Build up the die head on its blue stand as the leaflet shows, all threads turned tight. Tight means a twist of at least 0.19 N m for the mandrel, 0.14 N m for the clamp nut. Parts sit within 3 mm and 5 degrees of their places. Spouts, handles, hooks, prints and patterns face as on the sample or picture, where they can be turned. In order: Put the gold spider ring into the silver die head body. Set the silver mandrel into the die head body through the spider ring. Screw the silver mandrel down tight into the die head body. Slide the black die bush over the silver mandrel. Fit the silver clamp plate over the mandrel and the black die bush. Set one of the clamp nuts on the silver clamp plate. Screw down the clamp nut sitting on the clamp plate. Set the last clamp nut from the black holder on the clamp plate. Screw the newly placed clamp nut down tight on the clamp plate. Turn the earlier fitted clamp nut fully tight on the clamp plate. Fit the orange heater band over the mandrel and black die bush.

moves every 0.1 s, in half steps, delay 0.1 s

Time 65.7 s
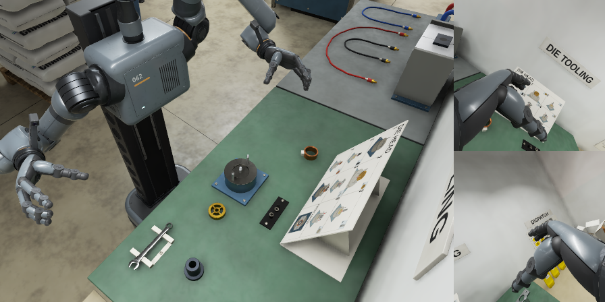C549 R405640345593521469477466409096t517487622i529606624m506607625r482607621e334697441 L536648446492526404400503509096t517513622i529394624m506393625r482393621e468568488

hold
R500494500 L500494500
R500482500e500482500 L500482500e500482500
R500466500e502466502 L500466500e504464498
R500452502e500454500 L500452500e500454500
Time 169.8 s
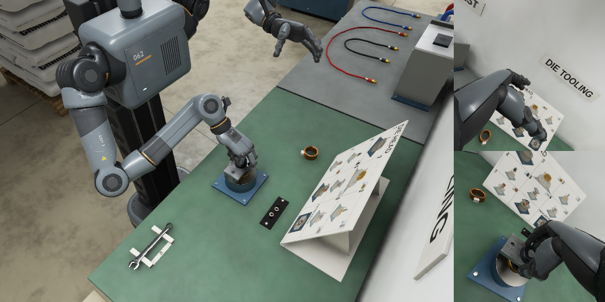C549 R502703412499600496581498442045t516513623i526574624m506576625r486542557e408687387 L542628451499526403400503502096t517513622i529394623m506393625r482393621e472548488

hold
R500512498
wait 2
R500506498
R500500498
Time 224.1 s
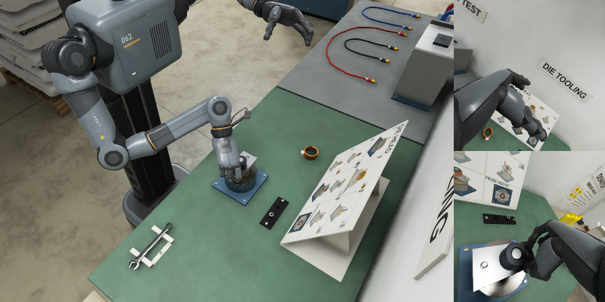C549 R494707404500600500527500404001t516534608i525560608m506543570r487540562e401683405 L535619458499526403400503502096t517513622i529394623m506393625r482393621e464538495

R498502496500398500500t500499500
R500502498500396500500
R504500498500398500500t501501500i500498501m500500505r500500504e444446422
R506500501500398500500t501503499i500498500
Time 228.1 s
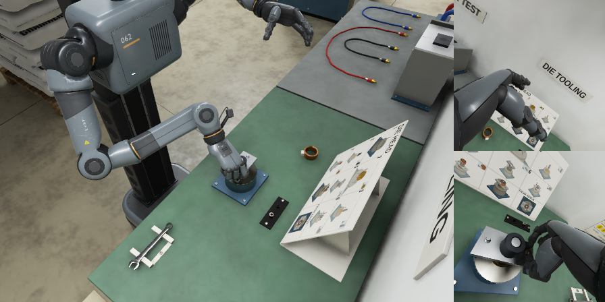C549 R494707403500600500567500425004t517532607i525561609m506543570r487540562e393680397 L534618457499526403400503502096t517513622i529394623m506393625r482393621e464538495

R504500502500398500500t501504499i500498499
R502498500500410500500t502511496i500492496m500500501r500501501
R500498498502482500500t503518492i499486492m500500497r500500497
R500498498502558498500t503520490i499483489r500500497
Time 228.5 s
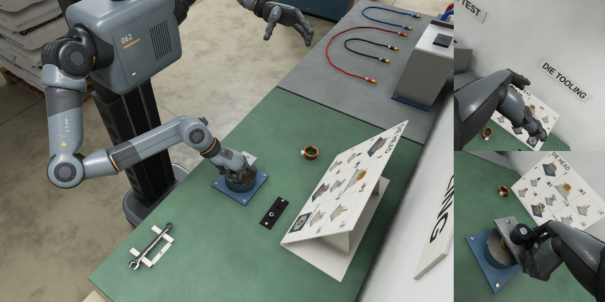C549 R495708403499600499599500487000t518534607i525559608m506543574r487540566e384668381 L535618457499526403400503502096t517513622i529394623m506393625r482393621e464538495

R500500502502594498500t503519490m500500497r500500497e529558567
R500500502500602498500t503518490i499484489m500500497r500500497
R500502500500602500500t503516492i499485491m500500497
R500502500502602500500t502511494i499490494e572536576
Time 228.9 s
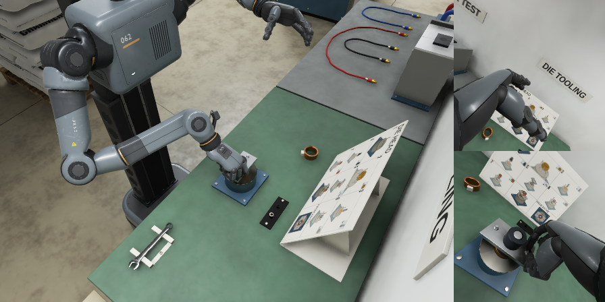C549 R494707403500600500578500437000t516535607i525559608m506543569r487540562e390677393 L535618457499526403400503502096t517513622i529394623m506393625r482393621e464538495

R500502500502602500500t501504498i500496498m500500501r500500501
R500502500500590500500t500499500i500501500m500500502
R502500500498522500500t501499500i500502500
R502500496498444500500t501498500i500503500e459488451
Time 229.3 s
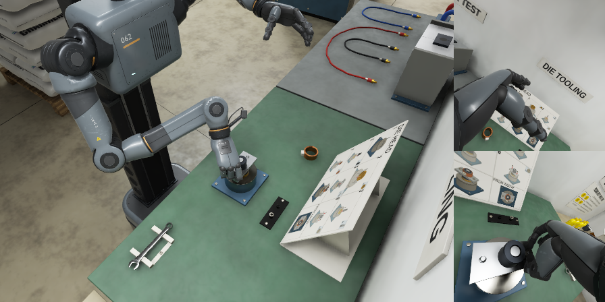C549 R494707404500600500516500401000t516534607i525559608m506543569r487540561e404683409 L535618457499526403400503502096t517513622i529394623m506393625r482393621e464538495

R499502494500408502500i500503500
R498502496500398502500t500499500
R500502498500398500500e434456421
R504500498500398500500t501501500i500498500m500500505r500500505
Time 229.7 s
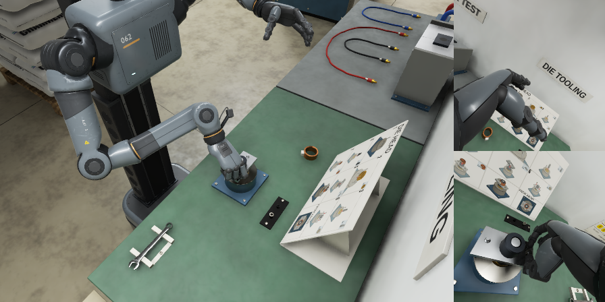C549 R494707403499600500567500425004t517532607i525562608m506543570r487540562e393680397 L534618457499526403400503502096t517513622i529394623m506393625r482393621e464538495

R504500500500398500500t501503499
R504500500500412500500t502510496i500492496m500501502r500500502
R500498498502482498500t503517492i499486492m500500497r500500497
R500498498502556498500t504521489i499483489r500500497
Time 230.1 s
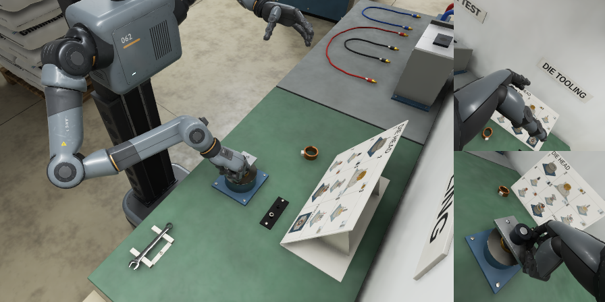C549 R495708402499600499599500489000t518535606i525559607m506544573r487540565e384668382 L535618457499526403400503502096t517513622i529394623m506393625r482393621e464538495

R500500502502594498500m500500497r500500497e531558566
R500500502500602498500m500500497r500500497
R500500502500602500500t503519490i499484490m500500497
R500500500502604500500t502514493i499488493
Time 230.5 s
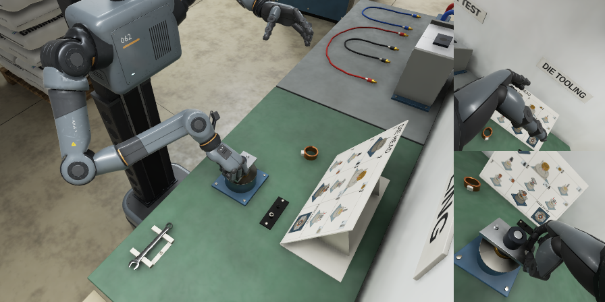C549 R494707403500600500578500438000t517535607i525559608m506544569r487540562e389677393 L534618457499526403400503502096t517513622i529394623m506393625r482393621e464538495

R502500500502604500500t501505498i500496498m500500501r500500501e580526579
R502500502500588500500t501499500i500501500m500500502
R502500498498520500500t501499500i500502500
R502502496498444502500t501498500i500503500r500500501
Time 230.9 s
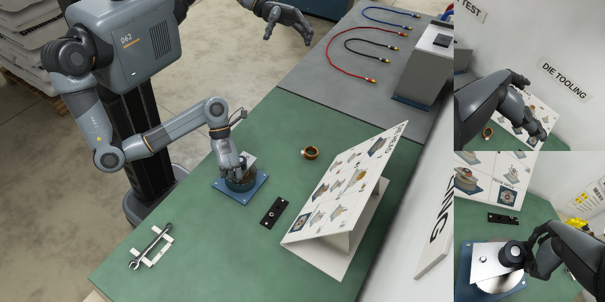C549 R494707404500600500516500401000t517535607i525559608m506543569r487540561e404683409 L535618457499526403400503502096t517513622i529394623m506393625r482393621e464538495

R501502494500406502500t500498500i500502500e430476422
R498502496500400500500
R500500496500398500500
R504500498500398500500i500498501m500500505r500500505e444448422
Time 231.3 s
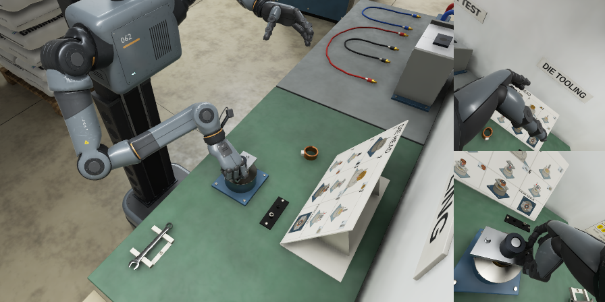C549 R494707403500600500566500425004t517532608i525561608m506543570r487540562e393679397 L535618457499526403400503502096t517513622i529394623m506393625r482393621e465538495

R504500500500398500500t501503499i500498499r500500504
R502500500500410500500t502511496i500492496m500500502r500500501
R500498498502482500500t503518492i499486492m500500497r500500497
R500498498502558498500t504521489i499483489
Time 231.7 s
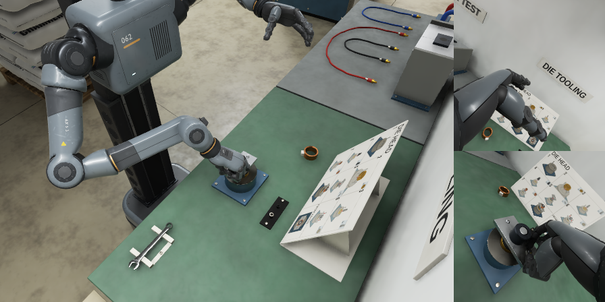C549 R495707402500600499599500489000t518535607i525559608m506543574r487540565e384668382 L535618457499526403400503502096t517513622i529394623m506393625r482393621e464538495

R500500502502592498500t504520489m500500497r500500497
R500500502500602498500i499483489m500500497r500500497e547554571
R500500502500604500500t503517491i499485491m500500497
R502500500500602500500t502512494i499489494
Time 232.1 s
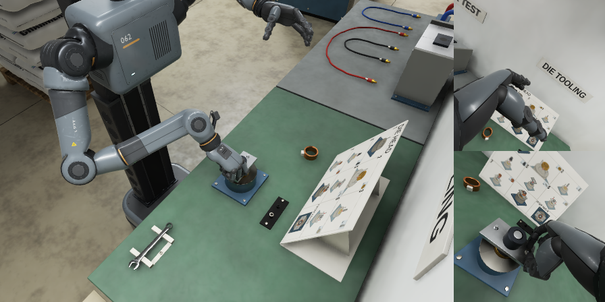C549 R494707403500600500578500437000t517536607i525559608m506543570r487540562e390677393 L534618457499526403400503502096t517513622i529394623m506393625r482393621e464538495

R502500500502602500500t501504498i500496498m500500501r500500501
R502500502500596500500t501500500i500501500m500500502e577514573
R502502502500562500500t501499500i500502500
R502502500500524500500t501498500i500503500
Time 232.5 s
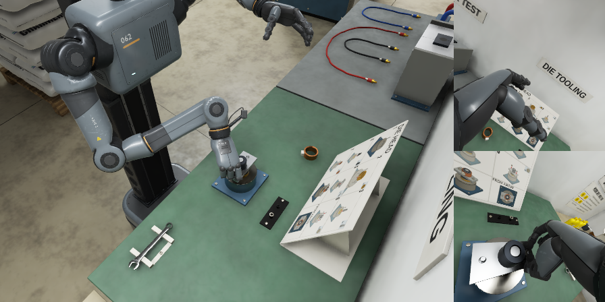C549 R494707404500600500510500401000t516535608i525559609m506543569r487540561e407684411 L535618457499526403400503502096t517513622i529394623m506393625r482393621e464538495

Rt500497500i500503500
R498500498t500496500i500504500
hold
Rt501497500r500500501
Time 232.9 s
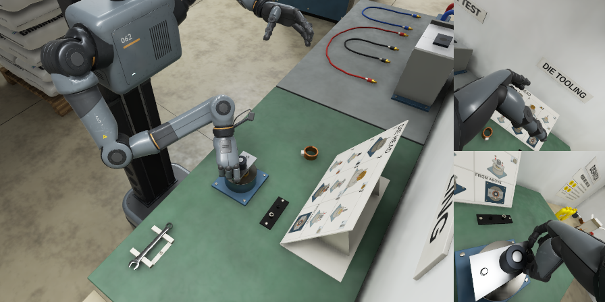C549 R494707403500600500506500400006t516531607i525563609m506543570r487540562e407684412 L535618457499526403400503502096t517513622i529394623m506393625r482393621e464538495

Rm500500503r500500503
Rm500500504r500500504 Lm500505500r500501500
Lm500529496r502518501
Rm500501502r500500502 Lm500553478r504547491
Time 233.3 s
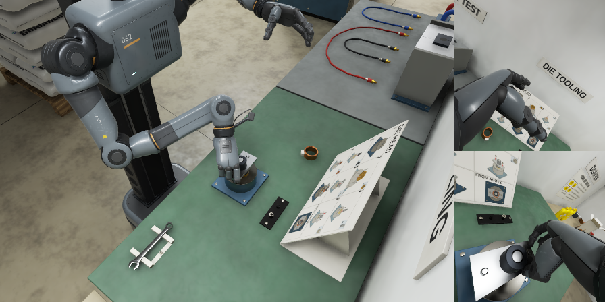C549 R494707404500600500506500400008t517529607i526564609m506543572r487540564e407684412 L535618457499526403400503502096t517513622i529394623m506394625r482393621e464538495

Li500501500m500551461r505561462
Rm500500501 L500500500m500530457r503543447
hold
hold
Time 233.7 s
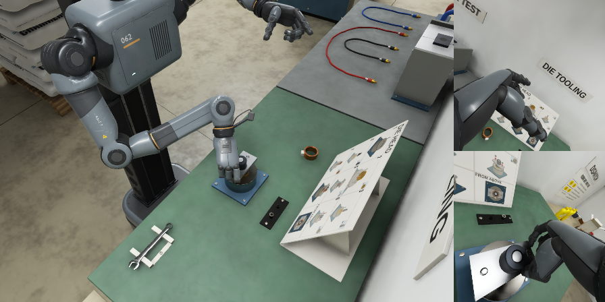C549 R494707404500600500506500400009t517528607i526564609m506544575r487540566e407684412 L535618457499526403400503502071t517513622i529395624m506455581r487460576e464538495

Lr500500495
R498498498
R495494489500500496500
R490488477501500492500
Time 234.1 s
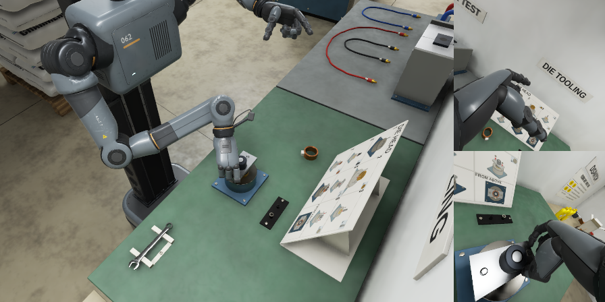C549 R494707403501600500506500400009t517528608i526564609m506544575r487540566e406684411 L535618457499526403400503502071t517513622i529395624m506456575r487460567e464538495

R484480458500500486500
R477470437500500480500
R471464414501500474500
R467460410503498470500e423494468
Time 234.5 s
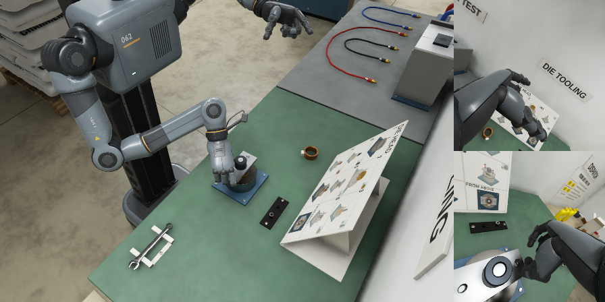C549 R490702393512599501506500400009t517528608i526564609m506544575r487540566e396684407 L535618458499526403400503502071t517513622i529395624m506456575r487460567e464538495

R466456408503498470500e421490469
R463456410501498470500e422490480
R463456410501498468500e425490488
R466458408501500468500e430488493
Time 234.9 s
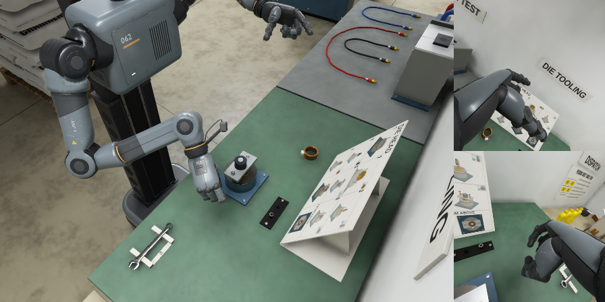C549 R484693373534594503508501400009t517528608i526564609m506544575r487540566e380682402 L535618457499526403400503502071t517513622i529395624m506456575r487460567e464538495

R466458408501500468500e438486497
R467460410501498470500e444486500
R469462416501498472500e456488501
R472466423501500472500e463490504
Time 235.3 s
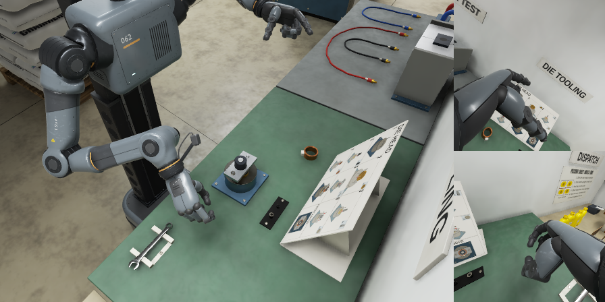C549 R478685356553585505509501400009t517528608i526564609m506544575r487540566e370679401 L535618457499526403400503502071t517513622i529395624m506456575r487460567e464538495

R478488443501500476500
R484510464500500480500
R492522483500500486500
R498524496501500490500
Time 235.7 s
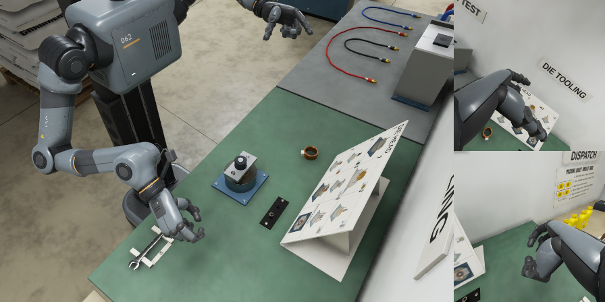C549 R473682343568573507509500400009t517528608i526564609m506544575r487540566e363679405 L535618457499526403400503502071t517513622i529395624m506456575r487460567e464538495

R500516500
hold
R500502500
hold
